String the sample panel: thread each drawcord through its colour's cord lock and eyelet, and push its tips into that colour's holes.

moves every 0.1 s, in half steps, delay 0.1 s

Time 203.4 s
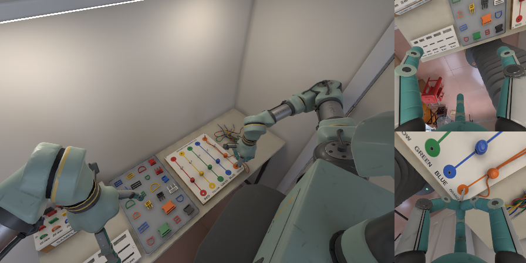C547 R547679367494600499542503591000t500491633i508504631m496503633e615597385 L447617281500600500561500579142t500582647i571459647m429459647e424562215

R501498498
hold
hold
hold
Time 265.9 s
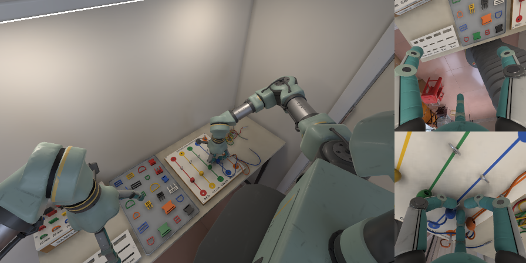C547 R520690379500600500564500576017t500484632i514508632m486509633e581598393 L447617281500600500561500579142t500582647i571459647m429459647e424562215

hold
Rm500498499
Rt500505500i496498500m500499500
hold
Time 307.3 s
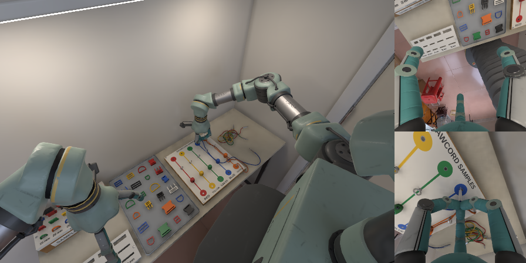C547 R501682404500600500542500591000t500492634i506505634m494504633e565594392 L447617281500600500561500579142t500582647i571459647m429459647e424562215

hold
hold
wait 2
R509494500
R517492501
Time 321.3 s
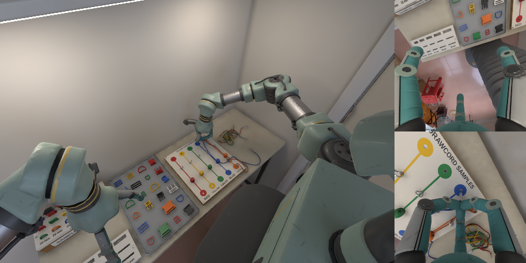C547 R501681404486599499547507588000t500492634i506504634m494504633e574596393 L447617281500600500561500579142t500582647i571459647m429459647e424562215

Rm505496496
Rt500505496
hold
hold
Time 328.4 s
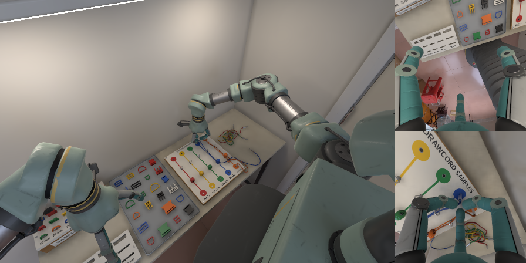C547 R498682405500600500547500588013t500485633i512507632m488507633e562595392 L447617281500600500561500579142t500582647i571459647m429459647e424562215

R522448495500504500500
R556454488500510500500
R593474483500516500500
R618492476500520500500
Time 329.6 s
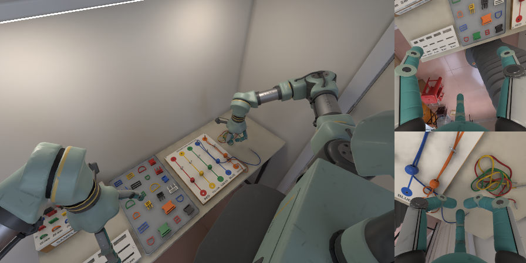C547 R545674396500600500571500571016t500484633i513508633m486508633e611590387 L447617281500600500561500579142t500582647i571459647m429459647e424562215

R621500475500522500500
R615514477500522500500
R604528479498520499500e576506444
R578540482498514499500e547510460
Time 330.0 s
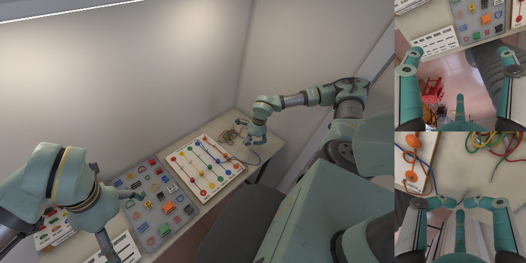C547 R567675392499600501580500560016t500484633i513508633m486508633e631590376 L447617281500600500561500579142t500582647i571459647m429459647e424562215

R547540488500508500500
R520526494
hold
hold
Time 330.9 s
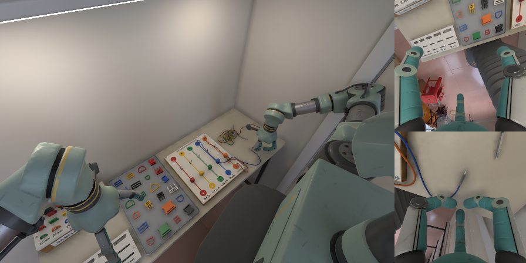C547 R578683390500600500584500555016t500484633i513508633m486508633e638591371 L447617281500600500561500579142t500582647i571459647m429459647e424562215

R488538503
R482552505500502500500
R484550506500504500500
R490540502
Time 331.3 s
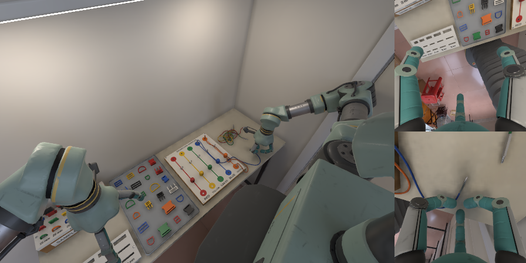C547 R576690391500600500584500554016t500484633i513508633m486508633e634592375 L447617281500600500561500579142t500582647i571459647m429459647e424562215

R496528500
R499514497
hold
hold
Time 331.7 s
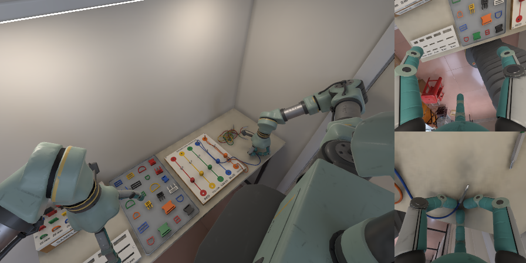C547 R575695391500600500585500553016t500484632i513508632m486508633e629593378 L447617281500600500561500579142t500582647i571459647m429459647e424562215

Ri501500500
hold
Rt500504500i497498500m503498500
Rt500505500i496498500m504497500
hold
Rt500504500i496498500m504498500
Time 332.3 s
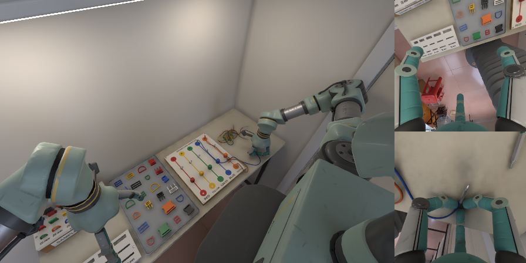C547 R575695391500600500585500553011t500487632i512507632m488507632e629593378 L447617281500600500561500579142t500582647i571459647m429459647e424562215

Rt500504500i496498500m504498500
Rt500504501i496498501
Rt500504500i501500500m504498500
Rt500505500i502500500m504497500
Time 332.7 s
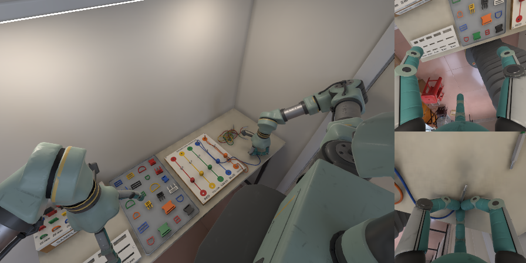C547 R575695391500600500585500553002t500491633i508506633m492505632e629593378 L447617281500600500561500579142t500582647i571459647m429459647e424562215

R503500499t500503500m504497500
Rt500501499i499498499m501499499
Rt500503497i495496497m504497496
Rt500505496i494496496m506496495
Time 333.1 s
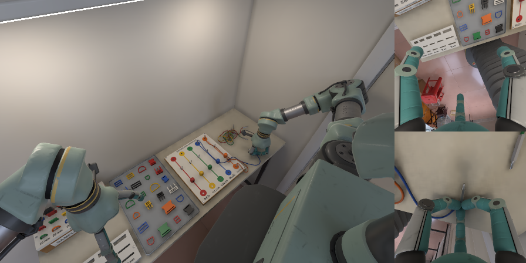C547 R575695391500600500585500553002t500493634i509506633m493505634e629593378 L447617281500600500561500579142t500582647i571459647m429459647e424562215

Rt500505497i495496497
hold
hold
R503498499
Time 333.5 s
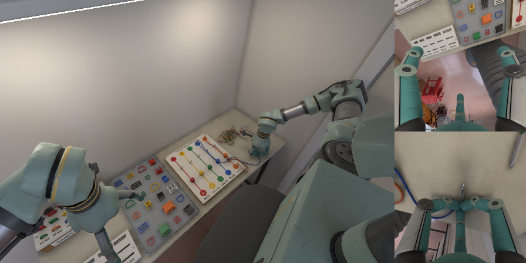C547 R575695391500600500585500553000t500492633i507505632m493505633e629593378 L447617281500600500561500579142t500582647i571459647m429459647e424562215

R503494499
R503490499
R501482498i497497498m505497497
R497464497500498500500t500503498i498498499m504497498
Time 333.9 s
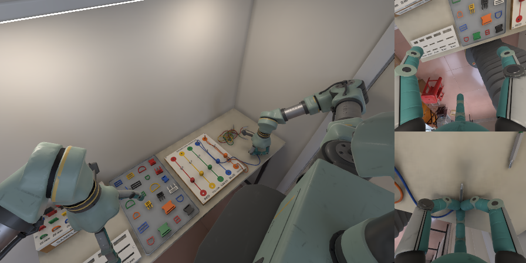C547 R575694392500600500585500553000t500492633i507505632m493504633e629592378 L447617281500600500561500579142t500582647i571459647m429459647e424562215

R494446493500496500500
R489430486500494500500i498498498m504497497
R482420481499492502500
R472406474501486503500
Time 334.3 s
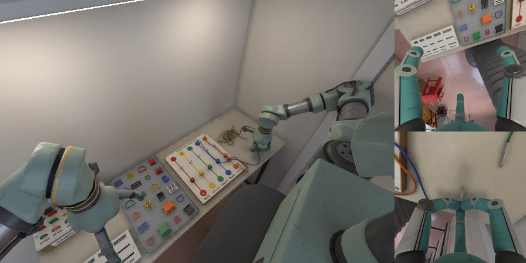C547 R574685390500600500584500555000t500492634i507505633m493504634e633592375 L447617281500600500561500579142t500582647i571459647m429459647e424562215

R463394466501482503500
R451396454501474503500i497498498
R438410444499470502500t500504497
R424440431498462504500i496497497m505497496
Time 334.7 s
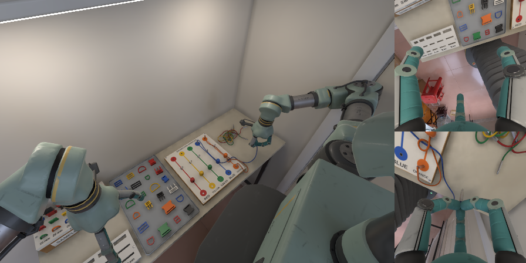C547 R566667384498600501576501565000t500492634i507505632m493504634e636590373 L447617281500600500561500579142t500582647i571459647m429459647e424562215

R414466422500456504500t500505497m505496496
R408490417502454505500
R410506418502456505500
R420528425500464504500e389506553
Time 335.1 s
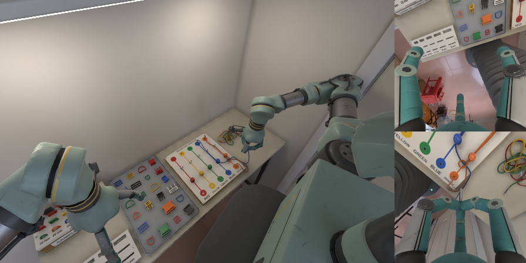C547 R551662371495600501556502583000t500493634i507505632m493504633e624589381 L447617281500600500561500579142t500582647i571459647m429459647e424562215

R432546437500474504500e393512542
R450560451498486504500
R464564464499494502500
R481560478
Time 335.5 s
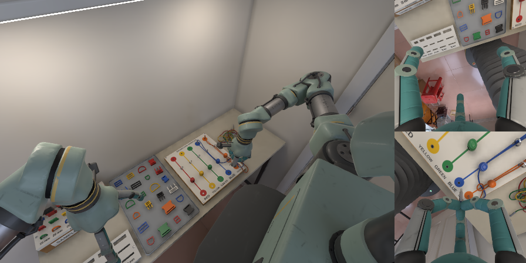C547 R539670360494600500543503590000t500493634i507505632m493504634e605591389 L447617281500600500561500579142t500582647i571459647m429459647e424562215

R492548488
R500528496
hold
hold
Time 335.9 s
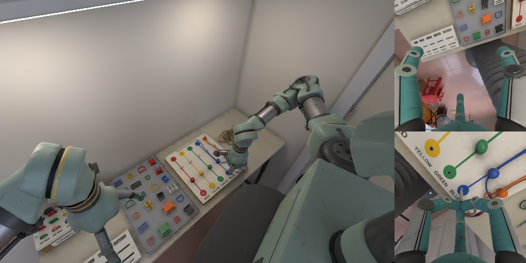C547 R537679358493600499542503590000t500493634i507505632m493504634e598596391 L447617281500600500561500579142t500582647i571459647m429459647e424562215

hold
R501498498
hold
hold
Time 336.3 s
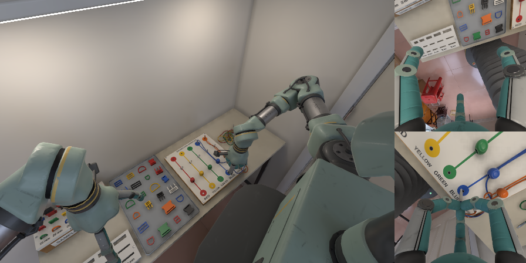C547 R537679358493600499542503590000t500493634i507505632m493504634e599596391 L447617281500600500561500579142t500582647i571459647m429459647e424562215

hold
hold
R504502500
R509508504
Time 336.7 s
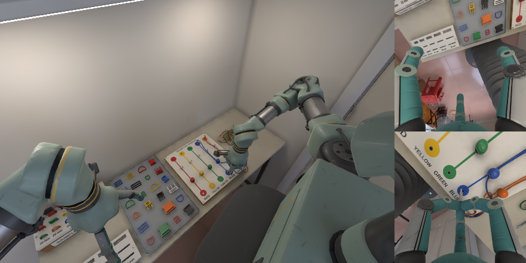C547 R537679358493600499542503590000t500493634i507505632m493504634e599596391 L447617281500600500561500579142t500582647i571459647m429459647e424562215

R513512506
R511512505
hold
R503502499
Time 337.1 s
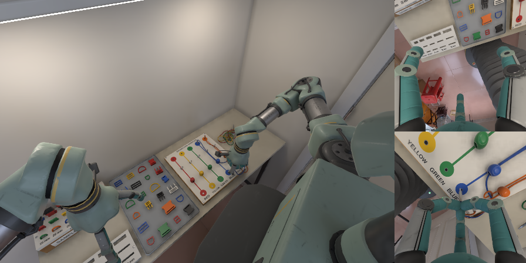C547 R539681359493600500542503590000t500493634i507505632m493504634e600597390 L447617281500600500561500579142t500582647i571459647m429459647e424562215

hold
hold
hold
hold
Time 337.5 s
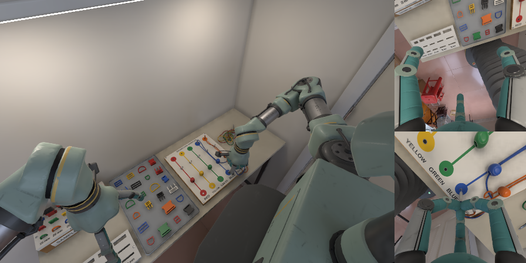C547 R539682359493600500542503590000t500493634i507505632m493504634e601597390 L447617281500600500561500579142t500582647i571459647m429459647e424562215

hold
hold
hold
R501498498
R501500498
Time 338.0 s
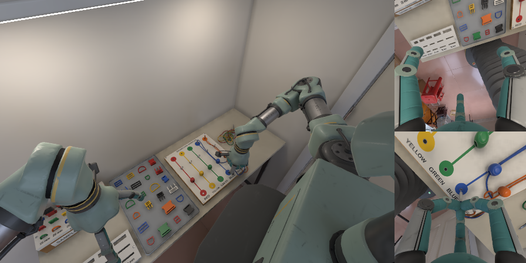C547 R539682359493600499542503590000t500493634i507505632m493504634e601597390 L447617281500600500561500579142t500582647i571459647m429459647e424562215

hold
R502502496
hold
R501502498
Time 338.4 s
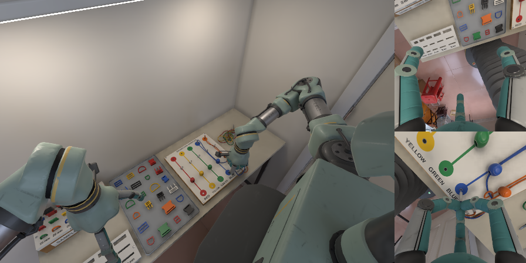C547 R539682359493600499542503590000t500493634i507505632m493504634e601597390 L447617281500600500561500579142t500582647i571459647m429459647e424562215

hold
R501500498
hold
hold
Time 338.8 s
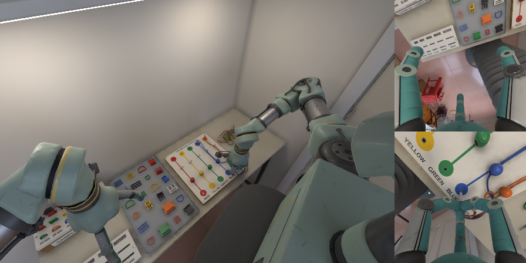C547 R539683359493600499542503590000t500493634i507505632m493504634e601597390 L447617281500600500561500579142t500582647i571459647m429459647e424562215

hold
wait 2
R496498498501500498500
R494498499
R490496498500500496500
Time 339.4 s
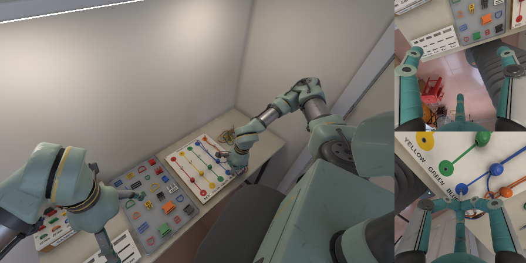C547 R539683359494600500542503591000t500493634i507505632m493504634e600598390 L447617281500600500561500579142t500582647i571459647m429459647e424562215

R492498499501500494500
R490498498501500494500
R492500499501500494500
R492502499501500494500
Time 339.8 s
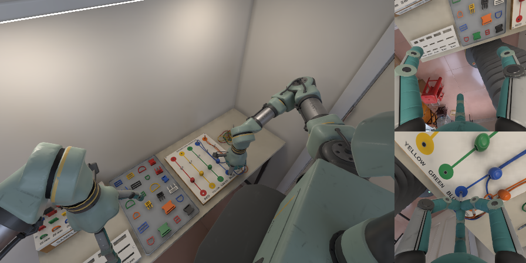C547 R537682359497600500542501591000t500493633i507505632m493504634e596598391 L447617281500600500561500579142t500582647i571459647m429459647e424562215

R492504499
R495506498
R499508497501500498500
R503510499
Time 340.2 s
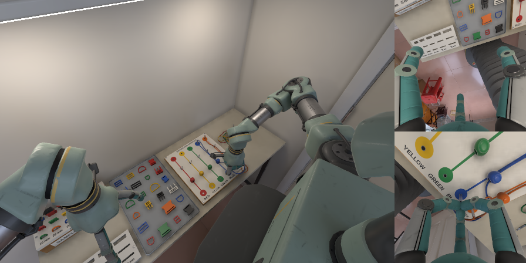C547 R535683359499600500542500591000t500493633i507505632m493504634e593598392 L447617281500600500561500579142t500582647i571459647m429459647e424562215

R503512499
R504514500
R503516497
Rm506496496
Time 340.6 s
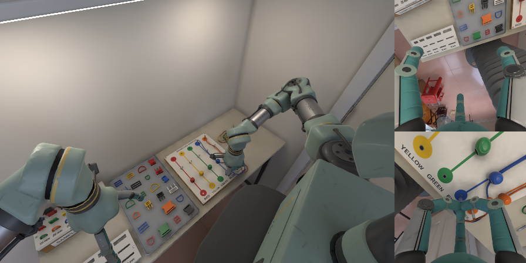C547 R536684359500600500542500591000t500493633i507505632m493505633e592599392 L447617281500600500561500579142t500582647i571459647m429459647e424562215

hold
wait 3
R503502499
R503498499
R501494498
